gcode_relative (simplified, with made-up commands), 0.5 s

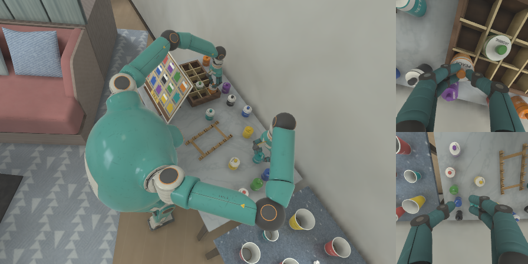R 440 -264 1109, -1 -1 -100, 0 100 -1, 25, tips 0 -21 145, 12 20 147, -12 20 147. L 590 327 887, -1 -2 -100, -23 97 -2, 8, tips 0 14 145, 12 -10 147, -12 -12 146. Base. Camera -72 -479 1970, 32 42 -85, 87 -48 9

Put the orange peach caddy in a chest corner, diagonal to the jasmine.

T2 G91 G1 X0.0 Y-0.1 Z-19.7 A0.0 B0.2 C0.0 S12.4
T2 M100 (thumb) 0.0 12.8 4.5
T2 M100 (index) 0.0 -10.4 3.6
T2 M100 (middle) 0.0 -10.4 3.6
